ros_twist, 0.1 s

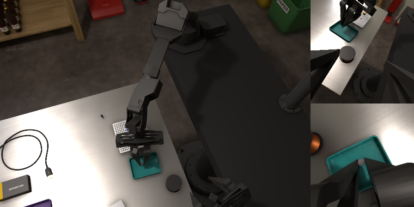R 428 52 887, 12 51 -85, 97 -25 -2, 9. L 299 214 1003, 21 -76 -61, -95 -30 6, 66. Camera 482 318 1755, -17 -46 -87, -95 32 1

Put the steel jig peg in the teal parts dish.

right_twist: {linear: {x: 0.007, y: 0.008, z: -0.014}, angular: {x: 0.05, y: -0.05, z: 0.01}}
right_gripper: {position: 0.005}
left_twist: {linear: {x: 0.000, y: 0.000, z: 0.000}, angular: {x: 0.00, y: 0.00, z: 0.00}}
left_gripper: {position: 0.066}
